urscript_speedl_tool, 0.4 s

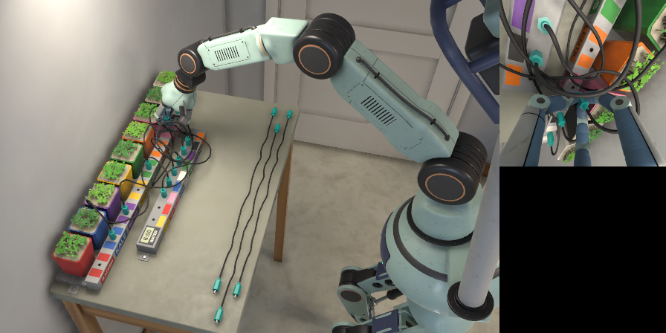R -231 979 1057, -42 90 11, -86 -43 29, 7, tips 0 -13 144, 9 5 144, -9 5 144. Base. Camera 1909, 0 74 67, 100 0 0

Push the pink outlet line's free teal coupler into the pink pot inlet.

speedl(in_tool([-0.014, -0.014, 0.038, 0.00, -0.01, 0.01]), a=5)
rq_move(190)
set_thumb([0.000, 0.000, 0.000])
set_index([0.000, 0.000, 0.000])
set_middle([0.000, 0.000, 0.000])
set_base([0.000, 0.000, 0.000])
